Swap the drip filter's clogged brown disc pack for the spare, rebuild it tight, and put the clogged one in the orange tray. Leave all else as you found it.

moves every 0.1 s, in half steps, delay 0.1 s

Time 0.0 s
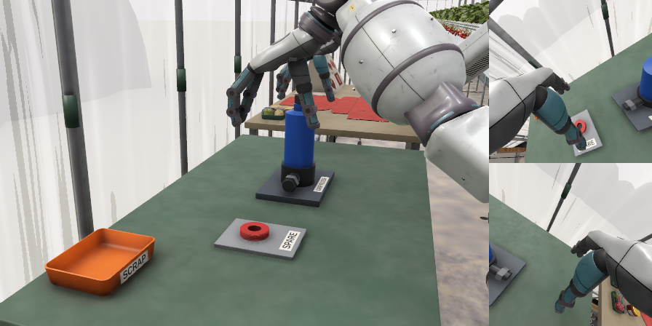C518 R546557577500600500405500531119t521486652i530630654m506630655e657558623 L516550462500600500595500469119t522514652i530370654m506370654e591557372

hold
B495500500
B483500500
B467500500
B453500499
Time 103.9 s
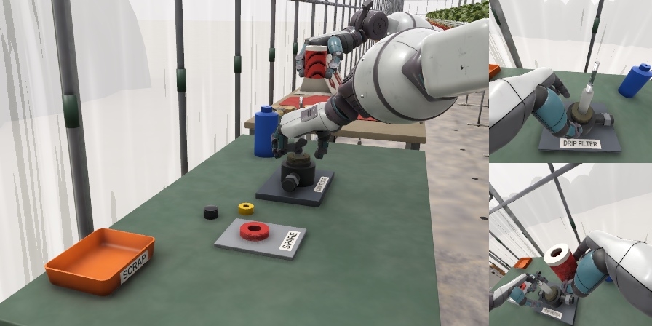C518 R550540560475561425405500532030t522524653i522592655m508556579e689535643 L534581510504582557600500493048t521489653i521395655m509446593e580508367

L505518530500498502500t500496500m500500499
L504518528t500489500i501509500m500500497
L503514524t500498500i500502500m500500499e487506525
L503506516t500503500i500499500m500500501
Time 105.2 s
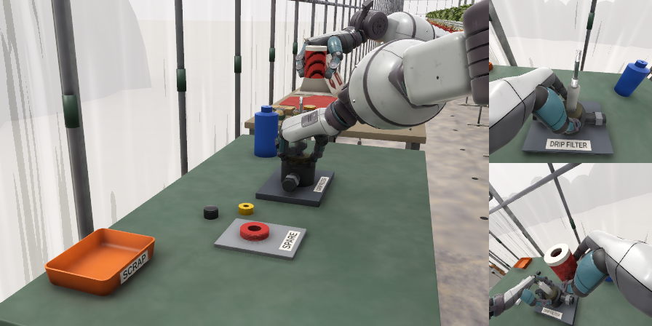C518 R550540560475561425405500532030t522524653i522592655m508556579e689535643 L535585517503582557600501494031t521478654i522407655m509446593e576512374

L500502500t502481496i503521495m500501496
Lt502472493i504528492
Li504527493m500500496
Lt502471493i504529492m500500496
Lm500500496
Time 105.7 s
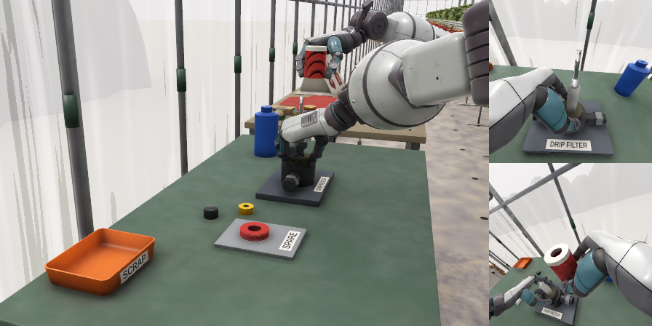C518 R550540560475561425405500532030t522524653i522592655m508556579e689535643 L535585517503582557600501494029t522477653i522409655m509446589e576512375

Lm500500496
L500498500
L500490500m500500496
L500478500
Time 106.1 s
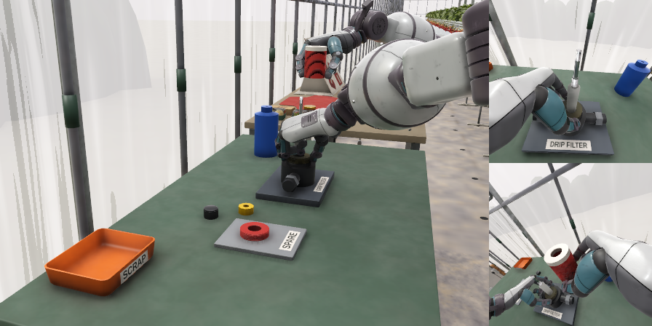C518 R550540560475561425405500532030t522524653i522592655m508556579e689535643 L535585517503582557600501494029t522477653i522409655m509446584e576512374

Rt506543486 L500464500m500499497
L500452498
L500448498e503470495
L500444498m500499498e503462495
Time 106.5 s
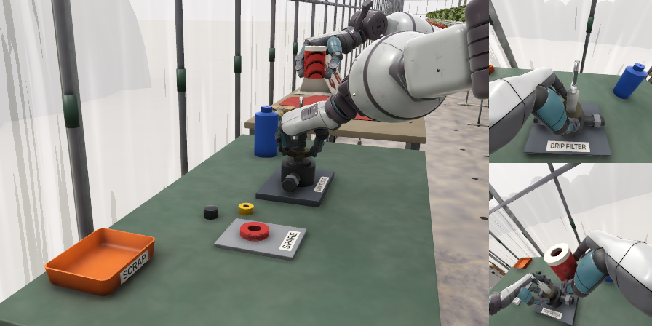C518 R550540560475561425405500532030t523524653i522592655m508556579e689535643 L535580517503582557600500494029t520477653i522409655m509445580e576509374

L500446498
L500450498
L500452498
L500450498
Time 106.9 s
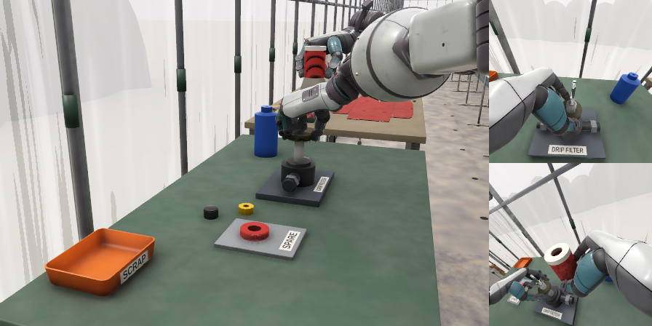C518 R550540560475561425405500532030t524524653i522592655m508556579e689535643 L535570517503582557600501494030t520477653i522409655m509444578e577503373

L500448498e505470495
Re502494502 L502444498t505471494i504528493e505466497
Re502492502 L502428498e507460496
Re500494500 L502418498e509456496
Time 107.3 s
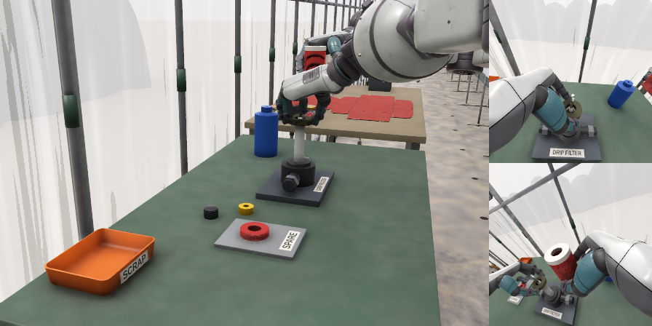C518 R550540560475561425405500532030t524524653i522592655m508556579e689535643 L535562517503582558600501494030t520477653i522409655m509444578e578498372

L497414495e511456493
L487418487500498498500e514460489
L463446461500494498500e519478475
Rt502543486 L438482434500488500500e523500464
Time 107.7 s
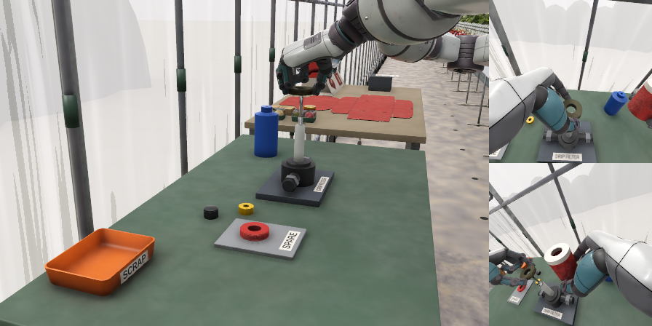C518 R550540560475561425405500532030t524524653i522592655m508556579e689534643 L534542516502582558600500495030t522477653i522409655m509444578e580489370

L423506421500484500500e523514458
L422520419500484500500e521516465
L425530422500484500500e519518467
L428532424500484500500e518520469
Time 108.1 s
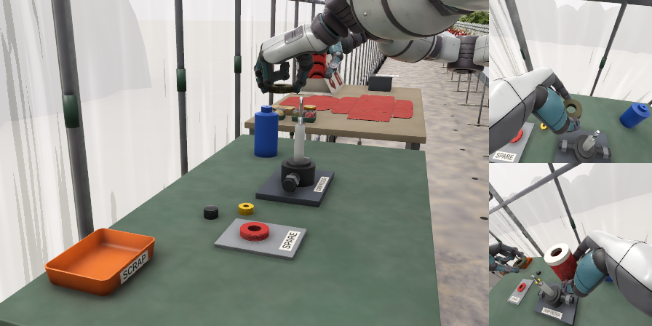C518 R550540560475561425405500532030t522524653i522592655m508556579e689535643 L519542501497582557600500505030t522477653i522409655m509444578e585490362

L428538424500484500500e515524474
L426538424500484502500e512524479
L428538424498484502500e512518481
L428536424498484500500e509514486
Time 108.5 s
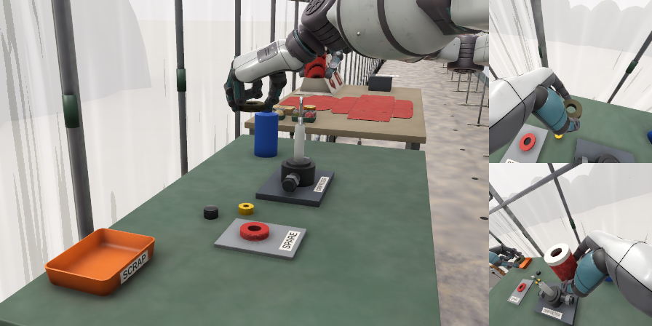C518 R550540560475561425405500532030t522524653i522592655m508556579e690534643 L503549485491582557599500516030t522477653i522409655m509444578e588495356

L428538426500484500500e504520491
L426532426500484502500e505516493
L428538424500484502500e503516495
L428538424500484500500e498516500
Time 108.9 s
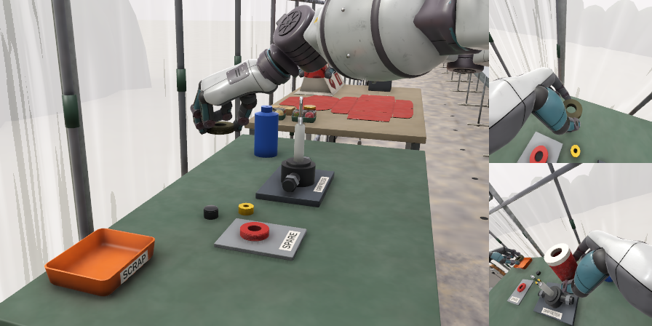C518 R550539560475561425405500532030t522524653i522592655m508556579e689534643 L490556471486582556597500526030t522477653i522409655m509444578e590498354

L428536424500484500500e498516500
L428536424498484500500e492516508
L428536426498484502500e490514510
L426534426500484502500e489516513
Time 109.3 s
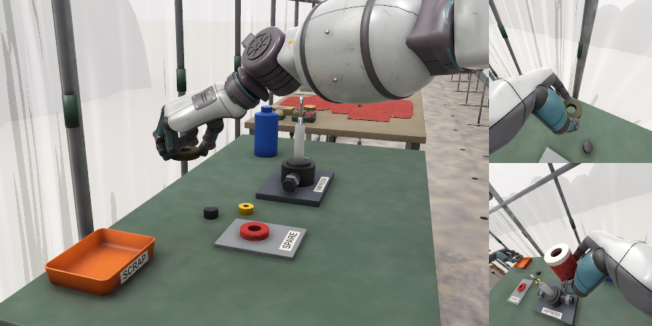C518 R550540560475561425405500532030t522524653i522592655m508556579e689535643 L472565452479582553593499537030t522477653i522409655m509444578e590501354

L428536424500484502500t502471493e487514515
L428538424500484500500e484514520
L426538426498484500500e483516524
L429540428498482502500e479522527
